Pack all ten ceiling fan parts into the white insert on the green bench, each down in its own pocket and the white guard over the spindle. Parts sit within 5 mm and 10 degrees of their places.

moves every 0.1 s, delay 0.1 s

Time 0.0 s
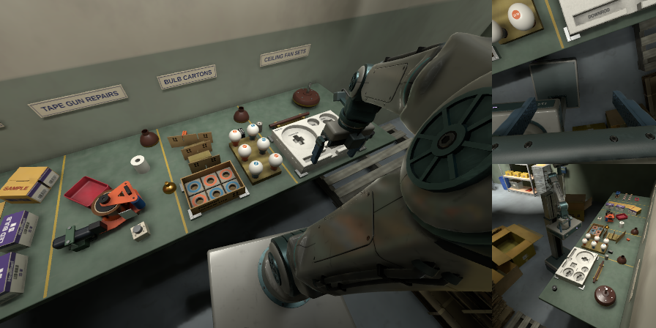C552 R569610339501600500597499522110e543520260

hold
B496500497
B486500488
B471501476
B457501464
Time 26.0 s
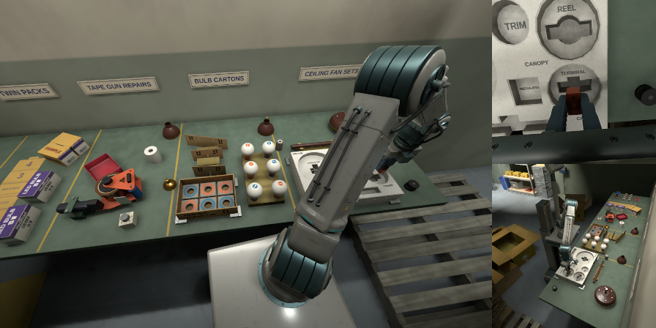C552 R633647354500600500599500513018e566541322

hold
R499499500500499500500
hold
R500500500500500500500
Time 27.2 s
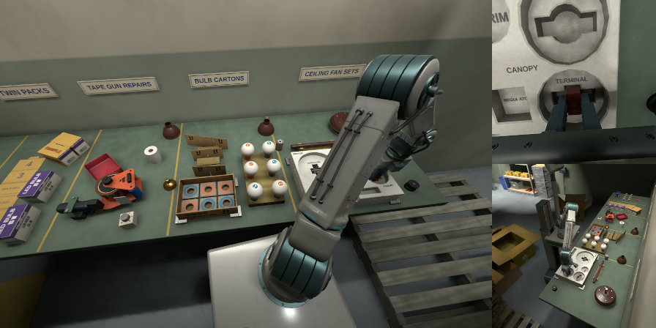C552 R633659354500600500599500513018e569546325

R499514500
R500514500
R501512500
R500507500
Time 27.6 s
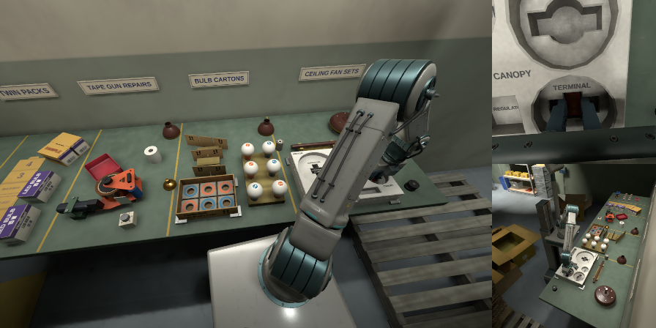C552 R633664354500600500599500513018e571548327

hold
hold
R500501500
R500501500500500500509
hold
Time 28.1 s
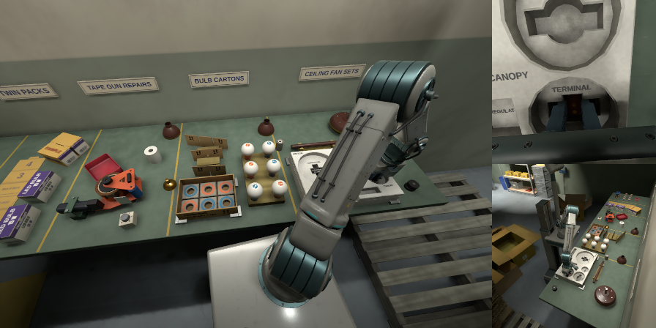C552 R633665354500600500599500513027e572548327

hold
hold
R500498500
R500492500e495497500
R500483500e492493497
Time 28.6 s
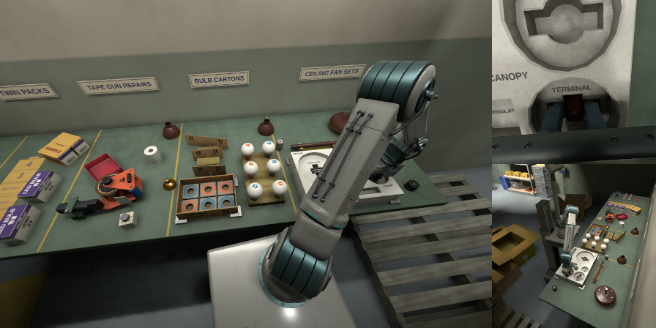C552 R632664354500600500599500513027e571548327

R500471500e489488492
R501463500e488485488
R504464499e491487489
R510471498
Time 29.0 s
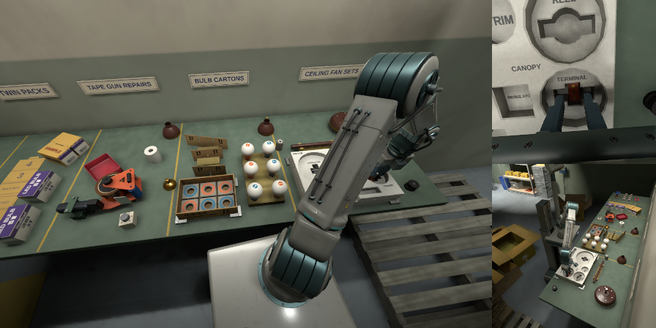C552 R633652354500600500599500513027e567544324

R523482497500501500500
R536492495500503500500
R546502493500505500500
R550508492500506500533
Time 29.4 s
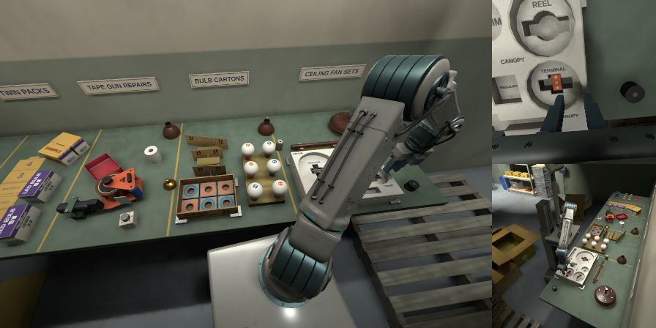C552 R646646353500600500600500509027e574546323

R551511492500506500500
R550512493500506500500
R545513494500505500500
R537514495501504500500
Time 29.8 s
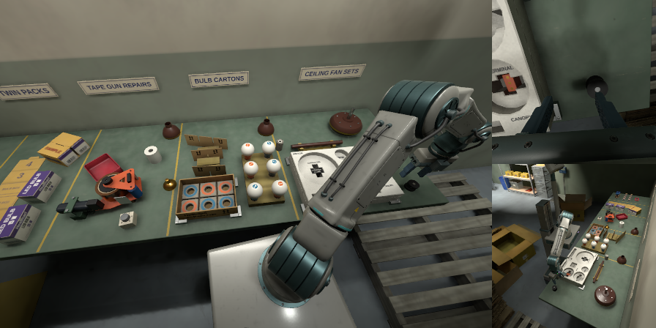C552 R664650350499600499600501502060e585556324

R523516496
R512517498500501499500
R504511500
hold
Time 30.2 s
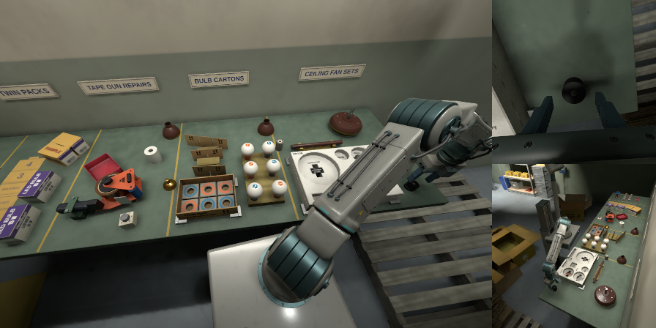C552 R673657349499600500600501499060e595565324

hold
hold
R499505500500500500497
R499511499
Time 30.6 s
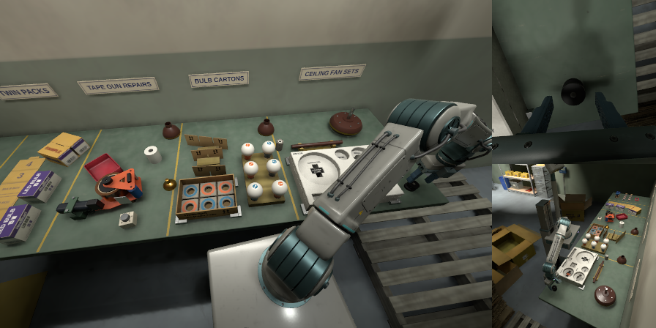C552 R673657349500600500600500499060e595566324

R499515499500500500497e501507505
R499514500
R499512501500500500497
R500509500
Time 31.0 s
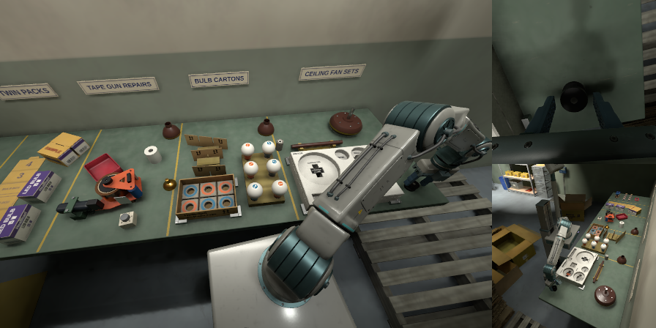C552 R673664349500600500600500499051e595569326

R500505499500500500497
R500503500
R500501500500500500497
hold
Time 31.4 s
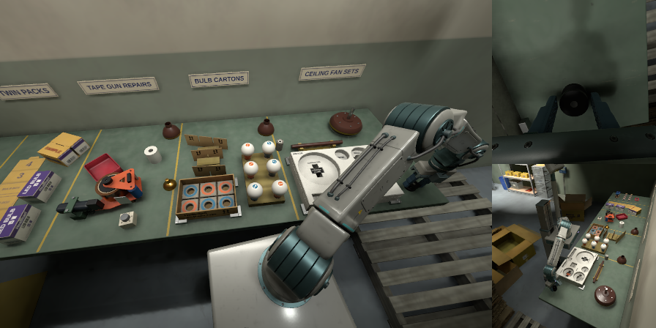C552 R673665349500600500600500499045e596569326

R500500500500500500497
hold
R500500500500500500497
hold
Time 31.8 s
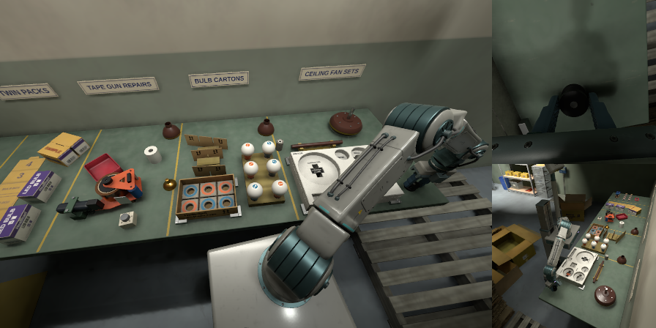C552 R673665349500600500600500499039e596569326

R500498500500500500497
R499492500
R499483500
R495471503
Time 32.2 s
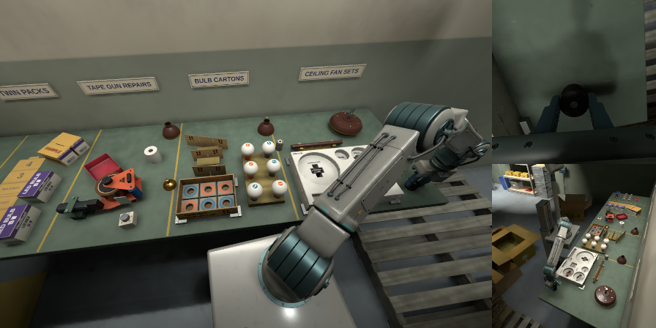C552 R673662348500600500600500499038e595568325

R489464508500499500500
R478464515500497500500
R468470522500496500500
R461478527500496500500
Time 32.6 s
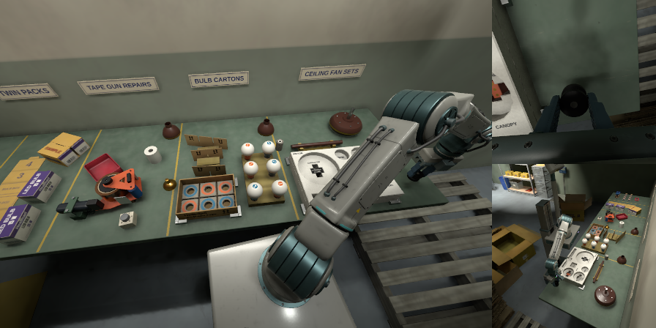C552 R665648354500600500600500502038e587559325

R458485530500496500500
R458490530500496500500
R457493531500495500500
R457494531500495501500e471490509
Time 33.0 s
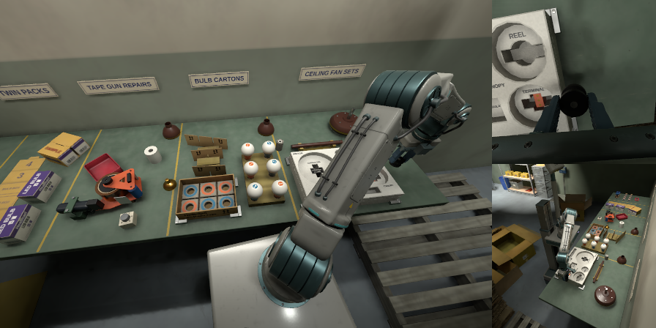C552 R650644365500600500600500507038e578553327

R458495530500496501500
R463498526500497500500
R470502520500498500500
R481508513
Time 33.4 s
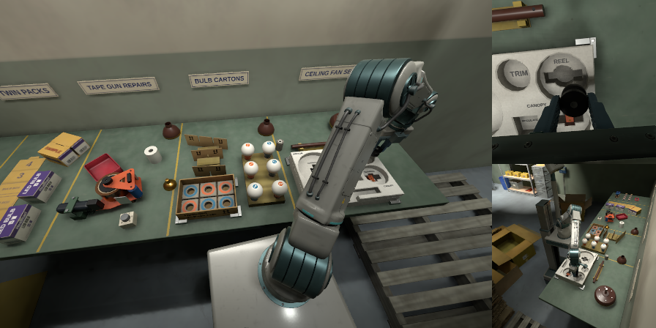C552 R632643377500600500599500513038e565549331

R490513507
R497511503
hold
hold
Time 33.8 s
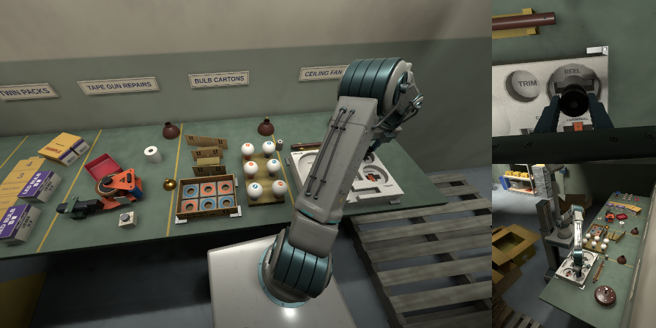C552 R629647379500600500599500513038e564550332

hold
R500508500
R500516500
R500521500
R500520500
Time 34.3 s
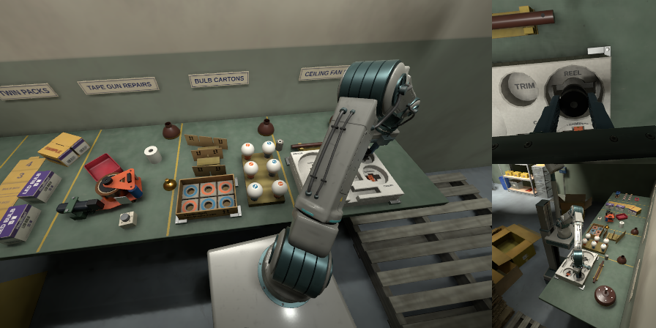C552 R629652379500600500599500513038e565552334

R500517500
R500516500
R500514500
R500514500
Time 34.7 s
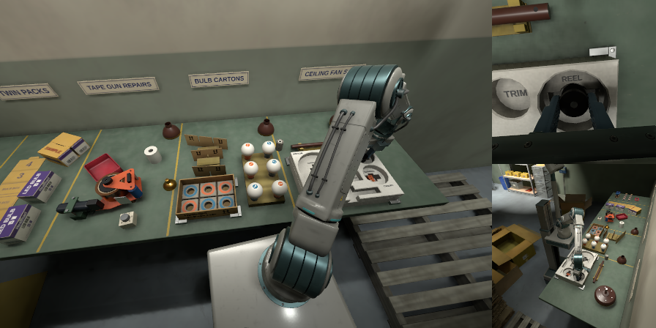C552 R629659379500600500599500513038e567555336

R500513500
R500512500
R500507500
hold
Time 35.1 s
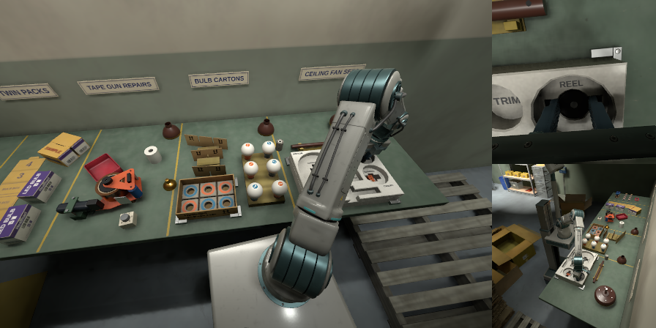C552 R629663379500600500599500513038e568557337

hold
R499501500500500500510
hold
hold
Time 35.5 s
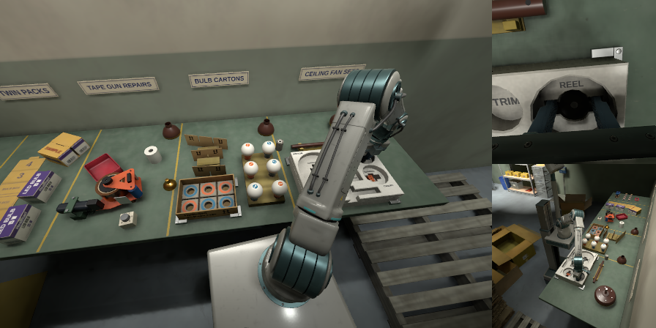C552 R629664379500600500599500513048e568557337

hold
R500495500
R500486500
R500472500
R500459500e489484491
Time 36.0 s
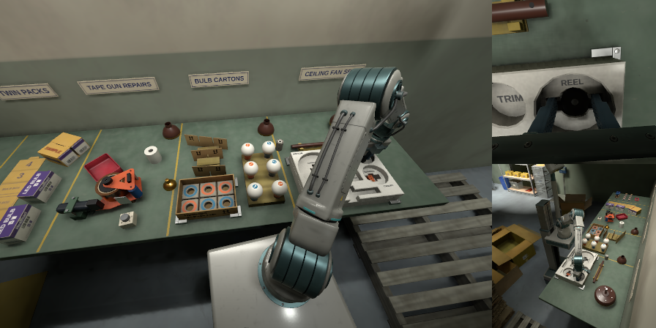C552 R629658379500600500599500513048e567554335

R493454498
R481457496
R467465493
R455474490
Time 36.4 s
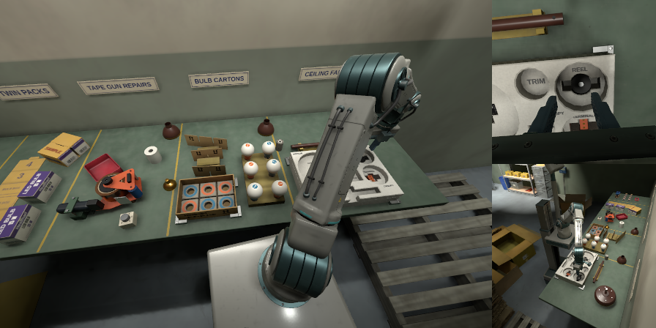C552 R622641378500600501599500513048e558544329

R447483488
R444490487
R443495487499499500497
R444498487
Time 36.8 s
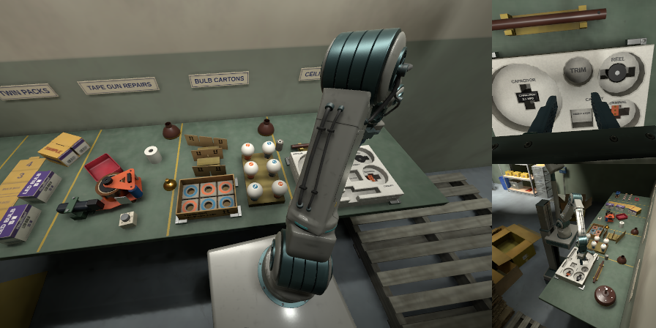C552 R600636373500600500599499513045e545533318

R443500487
R443500486500499501500
R443500485
R444500485
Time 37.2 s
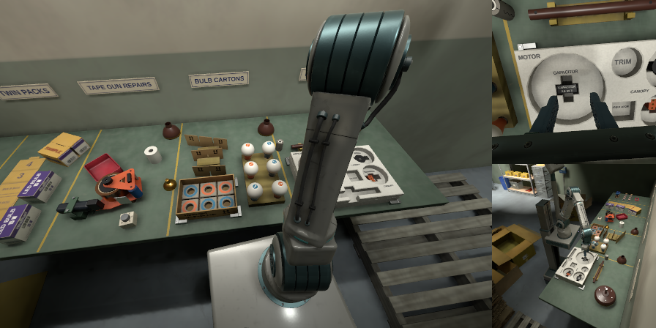C552 R579636368500600501599500515045e538528309

R444500486499499500500
R444500486
R443500485
R444500484500499501500
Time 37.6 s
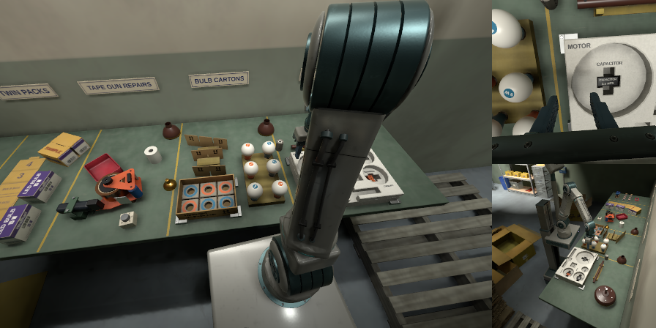C552 R553636361501600500599499516045e532523294

R444499485
R444499485
R444500484499499500500
R444500484
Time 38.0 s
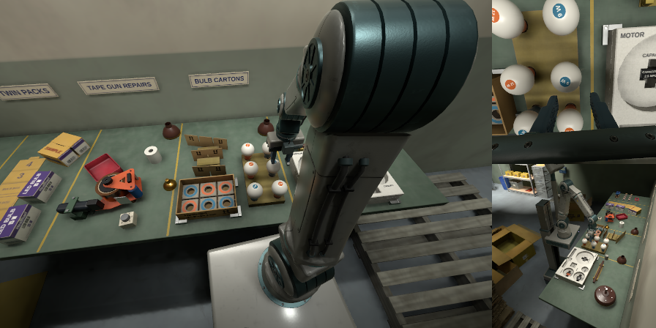C552 R533636355500600500599500517045e531521287

R444500484
R444500484500499501500
R445499483
R445499483
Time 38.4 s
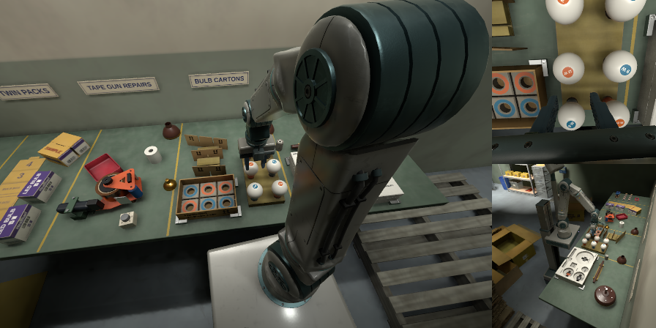C552 R509636348500600500598500518045e529520283

R444500483500499500500
R444500483
R445500483
R445500483499499501500
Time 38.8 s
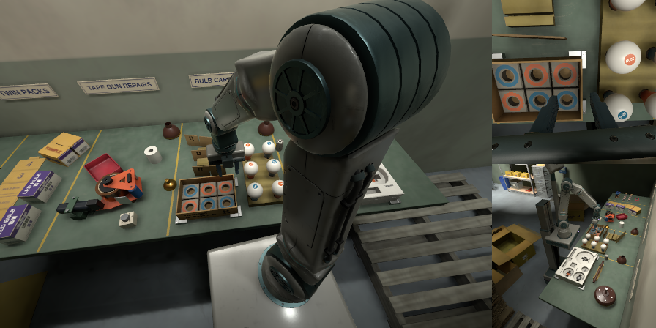C552 R484635340501600500598499519045e523521283

R445500482e478505503
R445499482500499501500
R445499481
R445499482500499500500
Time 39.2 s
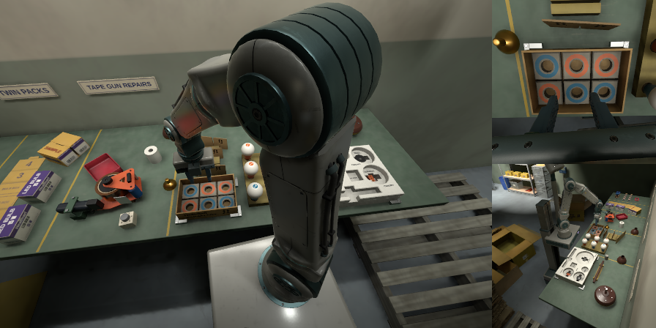C552 R464635334500600500598500520045e516522285

R445500482
R444500481
R445500481500499501500
R445500481
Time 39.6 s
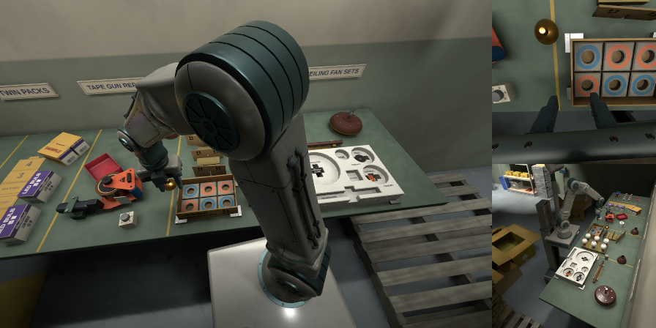C552 R441635326501600500598499521045e504526287

R446500480
R446499480
R447503481500499500500
R448509481
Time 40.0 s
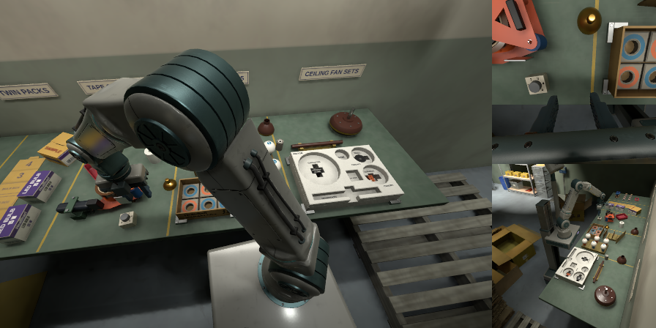C552 R415635316500600500598500522045e487534287

R455520483
R466532487
R480536493
R490533497
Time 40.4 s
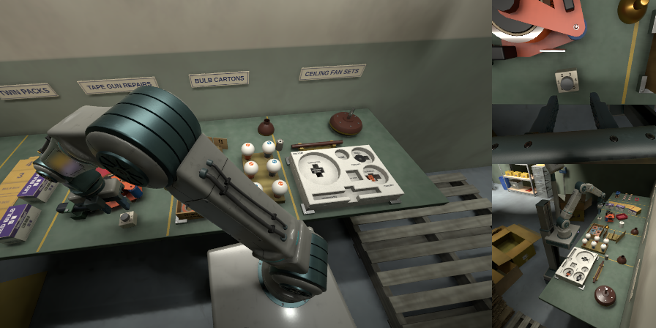C552 R401647311501600500597499522045e474543288

R497522499
hold
hold
hold
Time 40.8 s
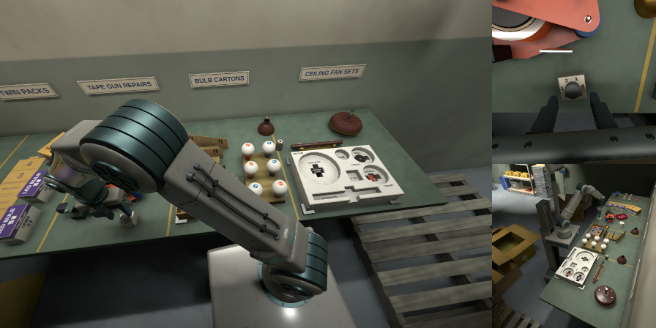C552 R400652310500600500597500522045e471546288

hold
R499505502500500500497
R499511503
R498515503500500500497
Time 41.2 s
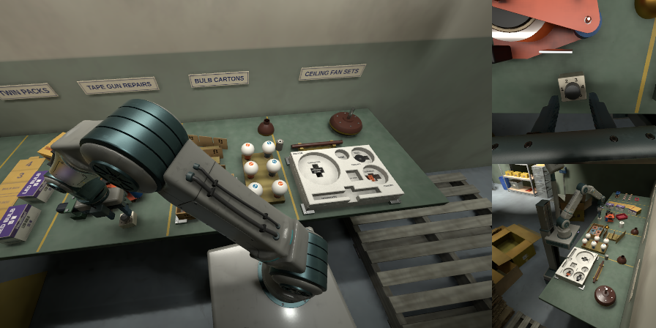C552 R399654311500600500597500523042e470547289

R499515502
R500512501
R500509501500500501497
R500506500
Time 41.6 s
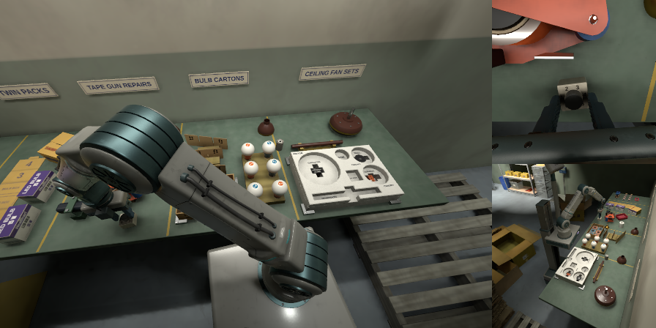C552 R399659311500600500597500523036e468549290

R500503500500500500497
R500501500
R500500500500500500497
hold
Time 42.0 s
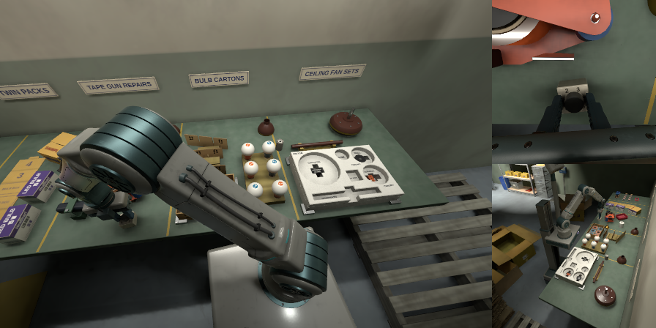C552 R399661311500600500597500523030e467549290

R500499500500500500497
hold
R500500500500500500497
hold
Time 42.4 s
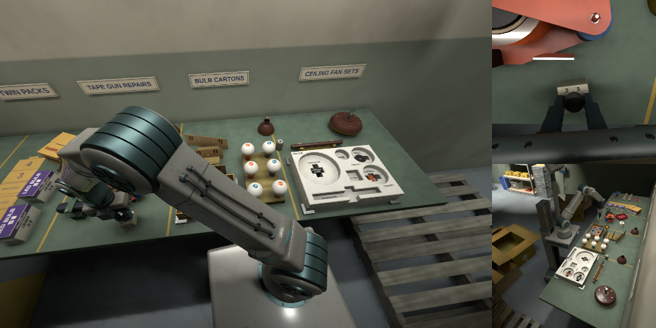C552 R399660311500600500597500523026e467549290

R501499500500500500497
R501491500
R501480501
R504465503
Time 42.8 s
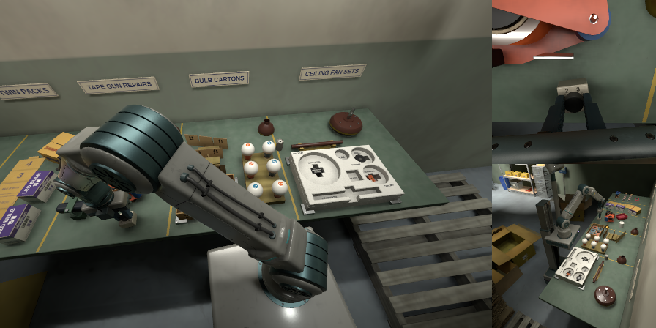C552 R399657311500600500597500523025e469548290

R510454505
R520451509
R529454514
R538461518
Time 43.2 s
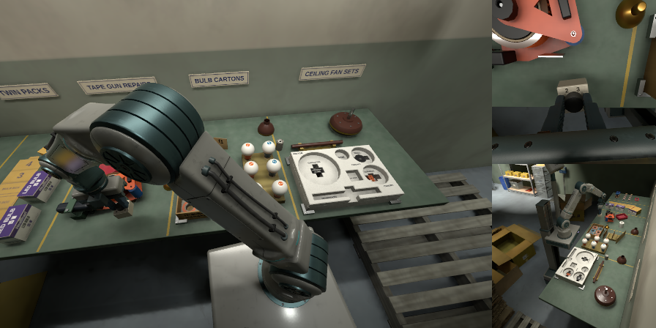C552 R406638315500600500597500523025e480538289

R544468521500501500500
R548475521
R550481522500501499500
R552486522500501499500
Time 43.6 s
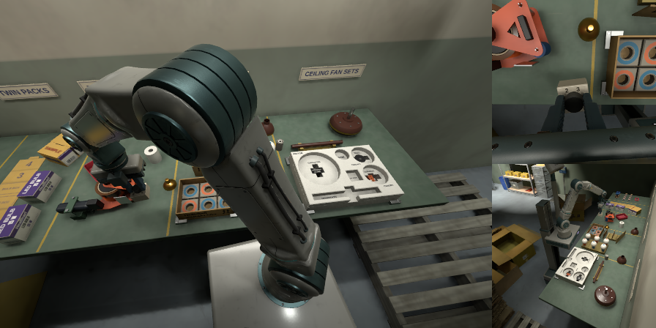C552 R425627324499600500598501521025e496529288

R553489522
R554491521500501500500
R554494520500502500500
R554496519
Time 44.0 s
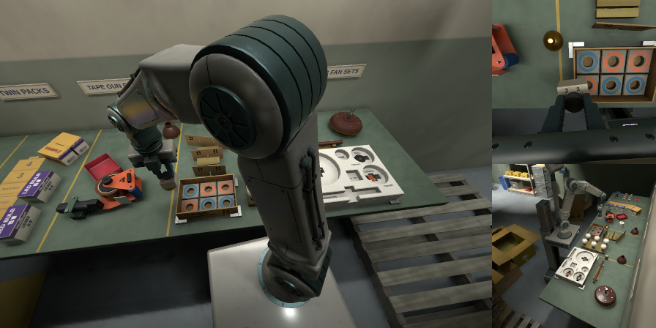C552 R447623333499600500598501520025e511524285

R555498518500501499500
R556500517500501499500
R556501517
R556501516500501500500
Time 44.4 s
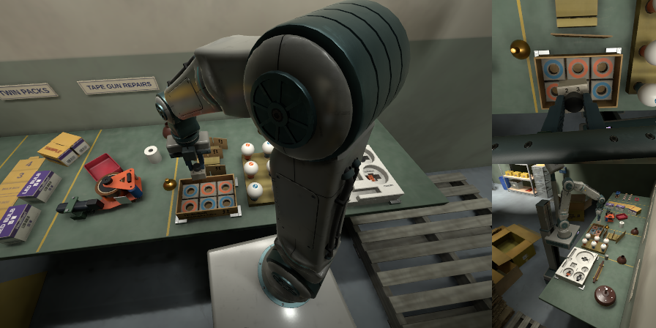C552 R470623340500600500598500518025e521521282

R556502515500502500500
R556502514
R556503513
R557502512500501499500
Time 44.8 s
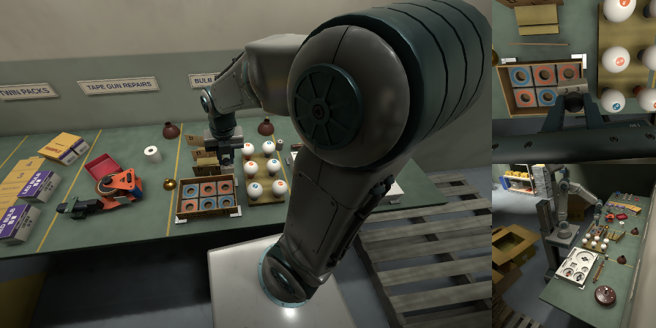C552 R494624346499600500599501517025e529520279

R557503511500502499500
R557502510
R557503509500501500500
R557502508500501500500
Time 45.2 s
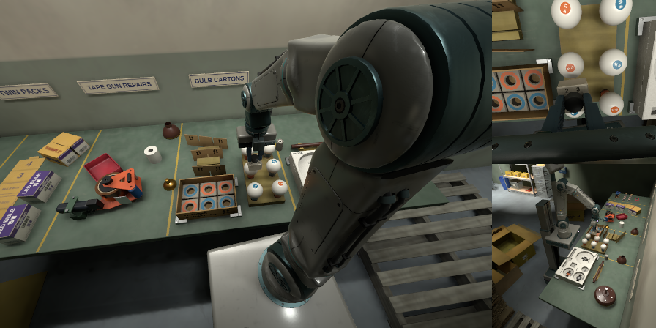C552 R518625351500600500599501515025e533520277

R558502508
R558502507500502499500
R558503506
R557503505
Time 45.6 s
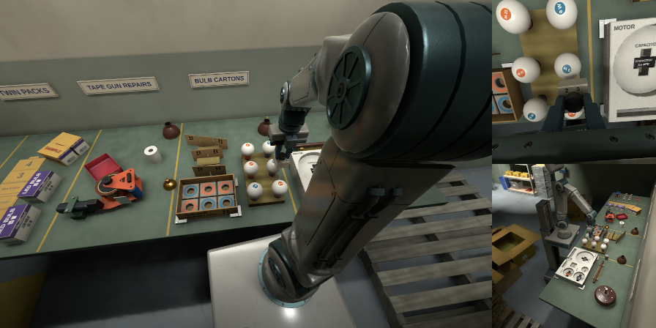C552 R541626354500600500599500513025e535520279

R558503504501501500500
R558502502501502500500
R558502502
R558502501500501499500e499505528
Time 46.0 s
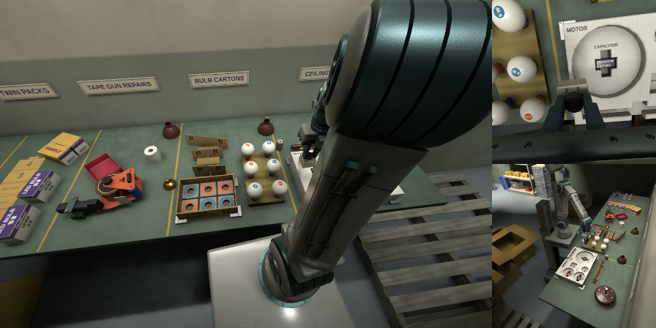C552 R565627355499600500599501511025e535521287

R558503501500501499500e501507532
R558502500
R559503498500501500500
R558504497
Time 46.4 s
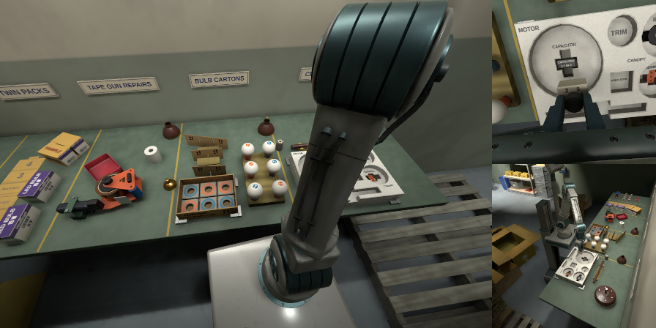C552 R590628355499600500600501510025e537524300

R555507497500501499500
R545516497
R534526497
R519529498
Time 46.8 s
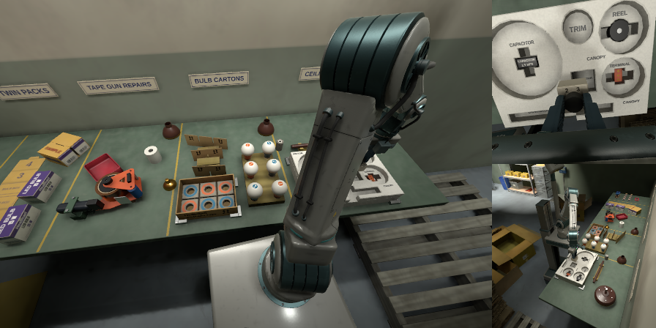C552 R607633353500600500600500509025e543529309

R509525499
R502515500
hold
hold
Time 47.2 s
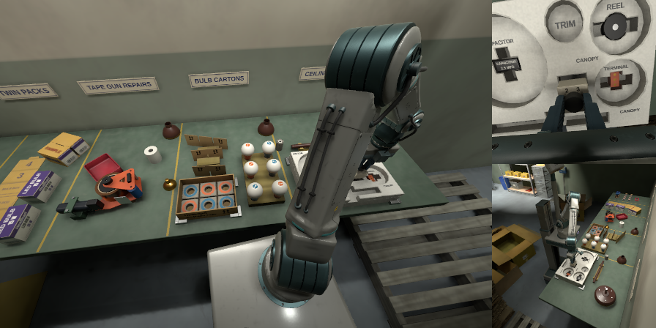C552 R611642353500600500600500509025e548533316

hold
hold
R500505500
R500511500
R500515500
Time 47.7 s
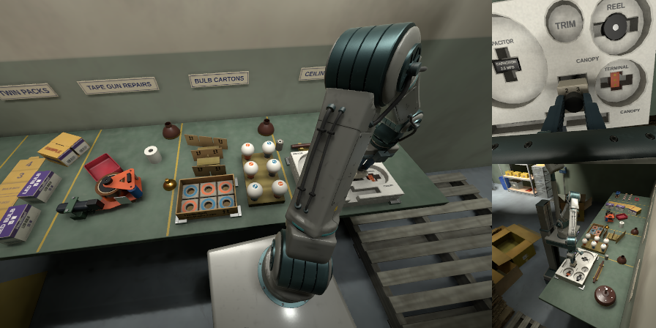C552 R611643353500600500600500509025e549534318

R500514501
R500513500
R500512500
R500507500
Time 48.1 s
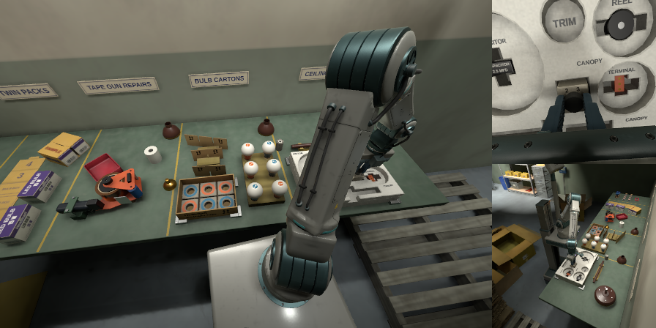C552 R611649353500600500600500509025e551536320

hold
R500501500
hold
R500501500500500500515
hold
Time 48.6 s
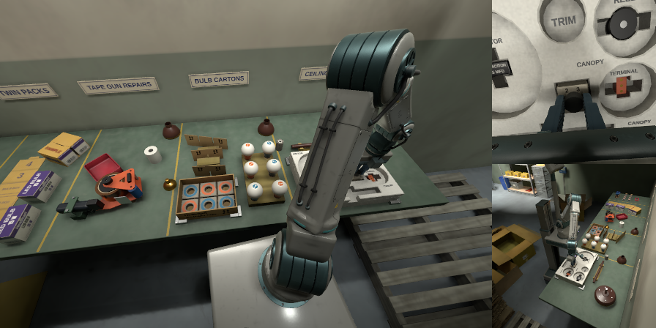C552 R611650353500600500600500509025e551536320

hold
hold
R500498500
R500491500
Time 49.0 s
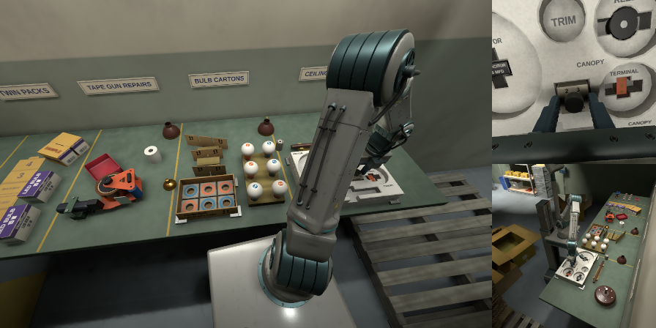C552 R611650353500600500600500509040e551536320

R498482500
R490473500
R480470500
R464474500
